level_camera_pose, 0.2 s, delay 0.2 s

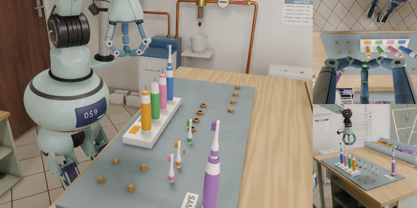R -76 216 747, 1 100 0, 77 -1 64, 16, tips 0 -16 132, 14 8 131, -14 7 132. Base. Camera 486, 0 43 90, 100 0 0
R481554437501600500577499564016t500500500i500500500m500500500 B500500500

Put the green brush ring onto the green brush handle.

R489542449500600500577499564001t500512492i483490486m518491486
